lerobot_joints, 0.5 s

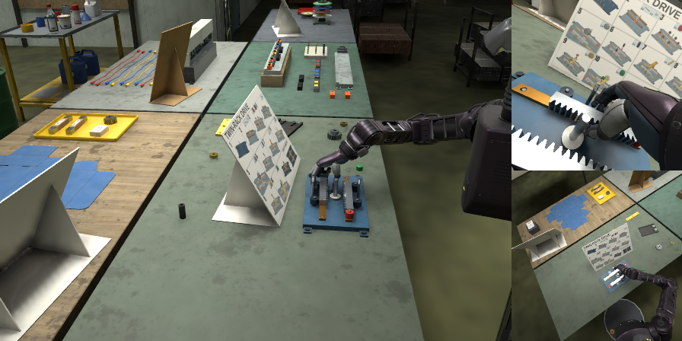R joints 48 49 -55 122 43 -66 58, 491 -88 42, 4 30 -95, 98 18 10, 32, tips 13 17 104, 20 62 105, 5 62 105, -9 33 55, -18 34 48. Torso joints 648. Base. Camera 185 1112 739, 35 -81 -46, -92 -39 -2
{"j1.pos": 48.2, "j2.pos": 48.9, "j3.pos": -54.5, "j4.pos": 121.6, "j5.pos": 43.2, "j6.pos": -66.0, "j7.pos": 58.3, "grip.pos": 40, "thumb_x.pos": 13.0, "thumb_y.pos": 16.8, "thumb_z.pos": 104.5, "index_x.pos": 19.7, "index_y.pos": 61.5, "index_z.pos": 105.2, "middle_x.pos": 5.2, "middle_y.pos": 61.6, "middle_z.pos": 105.0, "ring_x.pos": -8.5, "ring_y.pos": 33.4, "ring_z.pos": 55.4, "little_x.pos": -18.4, "little_y.pos": 33.6, "little_z.pos": 48.3, "t1.pos": 647.9, "forward.pos": 0.0, "left.pos": 0.0, "turn_left.pos": 0.0}

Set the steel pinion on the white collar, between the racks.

{"j1.pos": 50.0, "j2.pos": 49.1, "j3.pos": -53.7, "j4.pos": 122.5, "j5.pos": 45.3, "j6.pos": -68.0, "j7.pos": 58.4, "grip.pos": 39, "thumb_x.pos": 12.9, "thumb_y.pos": 17.7, "thumb_z.pos": 104.5, "index_x.pos": 19.7, "index_y.pos": 61.4, "index_z.pos": 105.2, "middle_x.pos": 5.2, "middle_y.pos": 61.4, "middle_z.pos": 104.9, "ring_x.pos": -8.6, "ring_y.pos": 34.1, "ring_z.pos": 55.1, "little_x.pos": -17.6, "little_y.pos": 32.7, "little_z.pos": 50.0, "t1.pos": 647.9, "forward.pos": -0.1, "left.pos": 0.1, "turn_left.pos": 0.0}
